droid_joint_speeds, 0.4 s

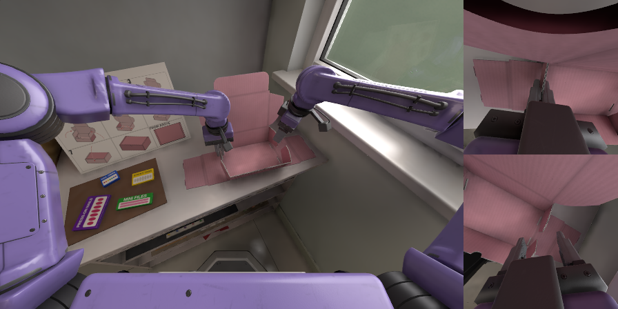R joints 131 45 58 104 -47 -84 21, 535 -183 112, 24 8 -97, 79 -59 15, 63. L joints 131 14 50 95 -31 -74 91, 500 44 46, 6 -1 -100, 20 -98 2, 6. Torso joints 590. Base. Head 0 52. Camera 125 0 499, 62 0 -78, 0 -100 0

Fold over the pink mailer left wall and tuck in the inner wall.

[-0.11, -0.14, 0.12, -0.14, 0.25, -0.46, -0.77, 0.25, 0.22, -0.15, -0.12, 0.32, -0.50, 0.35, 0.42, 0.96, -0.002, 0.000, 0.000, 0.000, 0.00, 0.00]
